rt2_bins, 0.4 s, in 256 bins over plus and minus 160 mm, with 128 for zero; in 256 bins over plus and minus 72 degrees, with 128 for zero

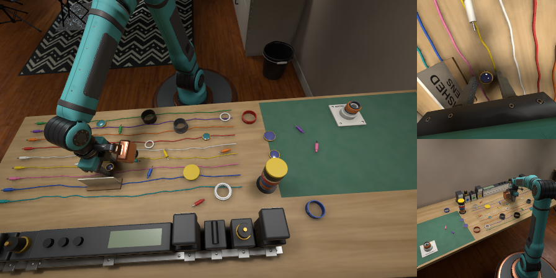R 672 -243 777, -1 0 -100, -100 7 1, 44. Base. Camera 961 160 1432, -52 -5 -85, -2 100 -5

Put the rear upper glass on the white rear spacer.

0 128 128 128 128 127 128 197 128 128 128
